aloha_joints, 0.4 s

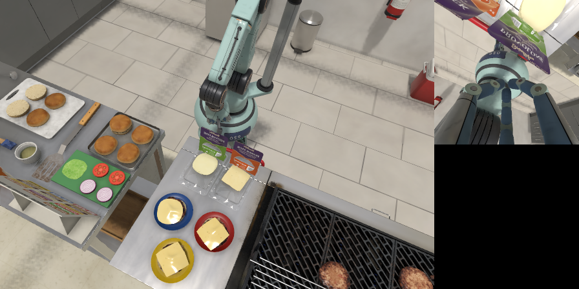R joints 44 -10 135 3 72 89, 145 -135 211, -25 24 -94, -70 -71 1, 8, tips 0 -12 146, 10 6 146, -10 6 146. Torso joints 317. Base. Camera 790 -442 1121, -49 24 -84, 35 93 5
[0.769, -0.167, 2.351, 0.049, 1.255, 1.548, 0.06, 0.000, -0.012, 0.146, 0.010, 0.006, 0.146, -0.010, 0.006, 0.146, 0.317, 0.000, 0.000, 0.000]

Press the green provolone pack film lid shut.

[0.776, 0.028, 2.171, 0.068, 1.160, 1.534, 0.06, 0.000, -0.012, 0.146, 0.011, 0.006, 0.146, -0.011, 0.006, 0.146, 0.317, 0.000, 0.000, 0.000]
